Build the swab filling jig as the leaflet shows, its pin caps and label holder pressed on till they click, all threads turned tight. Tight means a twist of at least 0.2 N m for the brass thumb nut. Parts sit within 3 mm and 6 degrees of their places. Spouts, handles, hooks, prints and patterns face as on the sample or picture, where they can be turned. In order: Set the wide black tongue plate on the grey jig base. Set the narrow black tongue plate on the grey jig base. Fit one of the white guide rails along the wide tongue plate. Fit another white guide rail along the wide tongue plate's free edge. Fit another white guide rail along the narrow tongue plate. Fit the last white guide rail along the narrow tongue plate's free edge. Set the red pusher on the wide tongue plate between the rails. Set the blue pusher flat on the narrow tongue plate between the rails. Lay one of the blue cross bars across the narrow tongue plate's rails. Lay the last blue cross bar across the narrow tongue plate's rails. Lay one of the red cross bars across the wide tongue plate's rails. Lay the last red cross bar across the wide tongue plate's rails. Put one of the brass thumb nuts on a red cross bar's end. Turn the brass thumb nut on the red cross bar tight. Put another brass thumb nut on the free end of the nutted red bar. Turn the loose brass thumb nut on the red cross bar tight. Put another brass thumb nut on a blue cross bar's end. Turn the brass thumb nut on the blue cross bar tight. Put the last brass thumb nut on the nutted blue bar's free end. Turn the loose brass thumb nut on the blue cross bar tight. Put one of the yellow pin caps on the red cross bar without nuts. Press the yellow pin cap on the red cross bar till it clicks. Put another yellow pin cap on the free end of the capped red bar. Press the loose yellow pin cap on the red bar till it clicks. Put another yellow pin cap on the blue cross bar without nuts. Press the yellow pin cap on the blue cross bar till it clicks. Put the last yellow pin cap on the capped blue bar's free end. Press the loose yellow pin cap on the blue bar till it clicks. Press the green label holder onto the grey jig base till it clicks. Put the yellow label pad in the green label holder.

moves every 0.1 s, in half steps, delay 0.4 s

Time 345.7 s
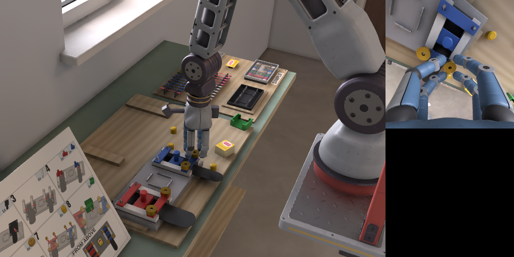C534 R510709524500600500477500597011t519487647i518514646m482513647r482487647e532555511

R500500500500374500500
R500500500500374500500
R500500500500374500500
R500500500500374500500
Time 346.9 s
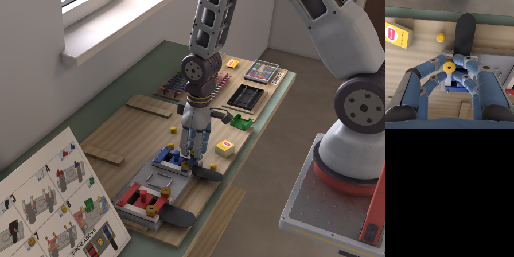C534 R510710524500600500478500402011t519487647i518514646m482513647r482487647e532555511

R500502500500470500500t500502499i500497499m500497499r500503499
Rt500506496i500490495m500490495r500510495
Rt500514493i500481490m500481490r500519490
R498500499500508500500t500512495i500484492m500484492r500516492
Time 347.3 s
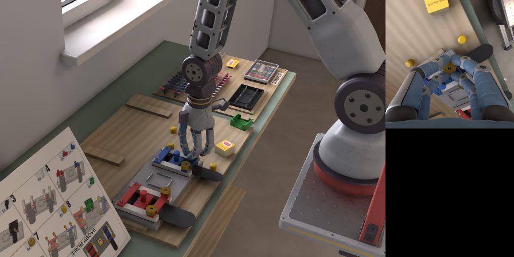C534 R510710524500600500561500421000t519494647i518509647m482508647r482492647e531556511

R498500499500546500500t500511496i500486494m500485493r500515493
R500500500500588500500
R500500500500612500500t499512494i500484492m500483492r500516492
R501500498500618500500t499513494i500482491m500481491r500518491
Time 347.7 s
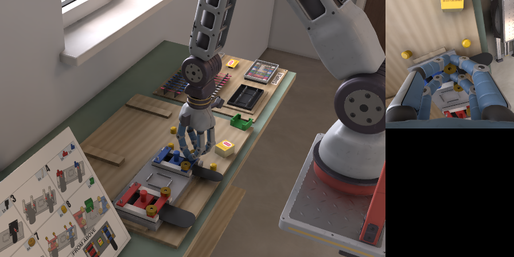C534 R510711524500600500571500429000t519495646i518506646m482506646r482495646e531556511

R498500499500618500500t499514492i500480489m500479489r500520489
R498500499500618500500m500480489
R500500500500616500500
R500500500499616502500t500514493
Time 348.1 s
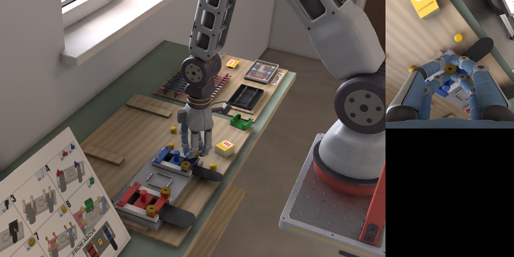C534 R510711525500600500527500404000t519496647i518507646m482506646r482495646e531556511

R500500500499618502500
R500500500500618500500
R498500499500616500500
R498500499500616500500
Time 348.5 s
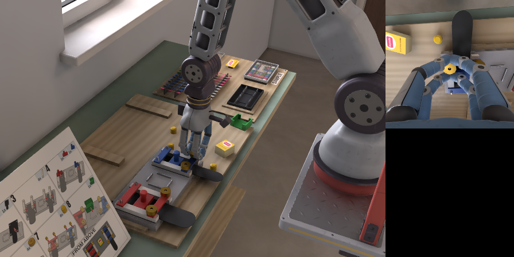C534 R510711524501600500447501415000t519496646i518506646m482505646r482495646e531556511

R500500500500618500500
R503500500500618500500
R501500498500616500500
R501500498500616500500i500480490
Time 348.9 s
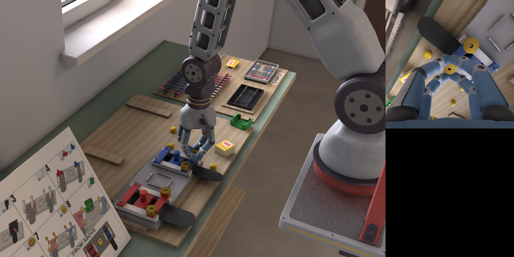C534 R510711524500600500402500482000t519496646i518506646m482505646r482495646e531556511

R501500498499616502500
R501500498499618502500
R501500498500618500500
R500500497500616500500
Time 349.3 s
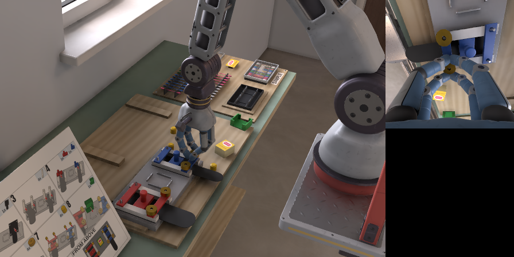C534 R510711525500600500420500560000t519496646i518506646m482506646r482495646e531556511

R498500499500616500500
R500500500500618500500
R500500500500618500500
R500498500499616502500
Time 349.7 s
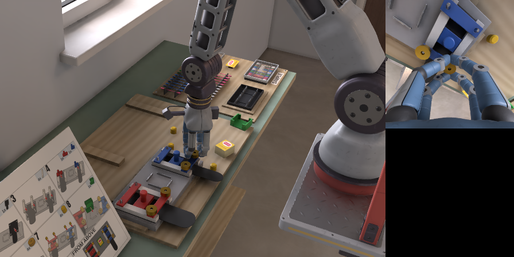C534 R510711525500600500491500600000t519496646i518506646m482506647r482495646e531556511

R500500500499616502500
R500500500500618500500i500480490r500519490
R500500500500618500500t499508495i500486493m500486493r500513493
R500498500500610500500t499498499i500498498m500498498r500501498
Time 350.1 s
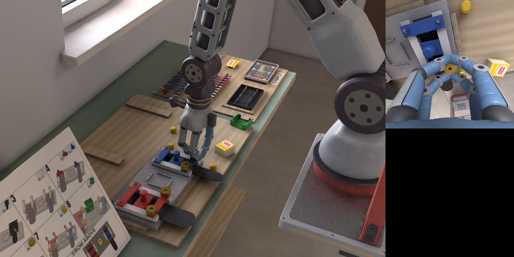C534 R510711524500600500567500574000t519496646i518506646m482506646r482495646e531556511

R500500500500570500500t500492500i500506500m500507500r500493500
R498500499500528500500t500492500i500507500m500507500r500492500
Ri500506501r500494501
hold
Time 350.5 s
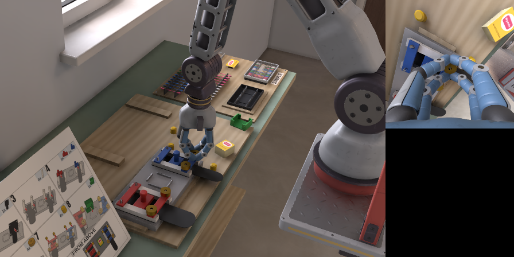C534 R510711524499600500600501500000t519496646i518506646m482506646r482495646e531556511

R500500500500492500500
R500498500500450500500m500501500
R500494500500404500500
R502494501500380500500
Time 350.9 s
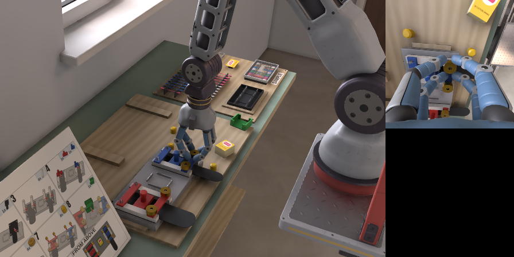C534 R510711524500600500595501469009t519487646i518512646m482512646r482488646e531556511

R502494501501376498500
R500496500501374498500
R498498499500374500500
R500500500500374500500
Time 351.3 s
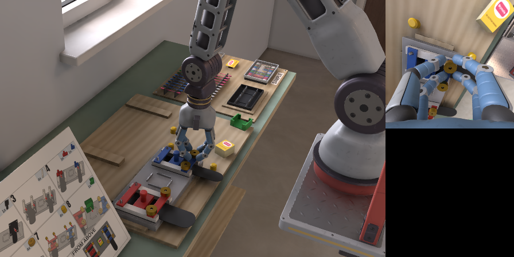C534 R510710524499600500600501502010t519486646i518513647m482513646r482487647e531556511

R500500500500374500500
R500500500500374500500
R500500500500374500500
R500500500500374500500
